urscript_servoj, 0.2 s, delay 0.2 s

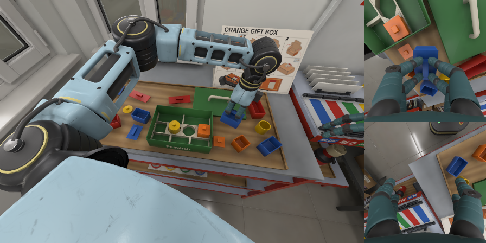R joints 88 52 -74 90 -91 105 128, 514 -278 208, 0 0 -100, 0 100 0, 112, tips 19 -66 131, 19 66 131, -19 66 131, -19 -66 131. L joints 99 21 -98 87 -82 85 63, 490 42 145, 1 0 -100, 100 -5 1, 7, tips 18 12 130, 19 -11 130, -19 -11 130, -19 13 130. Torso joints 683. Base. Head 33 56. Camera 114 36 552, 47 30 -83, 54 -84 0
servoj([1.5436, 0.9045, -1.2939, 1.5675, -1.5895, 1.8252, 2.2296]) # right
rq_move(0) # right
set_thumb([0.019, -0.066, 0.131]) # right
set_index([0.019, 0.066, 0.131]) # right
set_middle([-0.019, 0.066, 0.131]) # right
set_ring([-0.019, -0.066, 0.131]) # right
servoj([1.7205, 0.3641, -1.7142, 1.5258, -1.4388, 1.4837, 1.1008]) # left
rq_move(238) # left
set_thumb([0.018, 0.012, 0.130]) # left
set_index([0.019, -0.011, 0.130]) # left
set_middle([-0.019, -0.011, 0.130]) # left
set_ring([-0.019, 0.013, 0.130]) # left
set_torso([0.683])
set_base([0.000, 0.000, 0.0000])
set_head([0.5674, 0.9718])

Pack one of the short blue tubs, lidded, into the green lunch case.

servoj([1.5426, 0.9033, -1.2948, 1.5656, -1.5908, 1.8239, 2.2282]) # right
servoj([1.8274, 0.6730, -1.7380, 2.0760, -1.4015, 1.4713, 1.7033]) # left
rq_move(255) # left
set_thumb([0.018, 0.000, 0.125]) # left
set_index([0.019, 0.008, 0.121]) # left
set_middle([-0.019, 0.008, 0.120]) # left
set_ring([-0.019, -0.006, 0.121]) # left
set_base([0.000, 0.000, 0.0002])
set_head([0.5656, 0.9715])
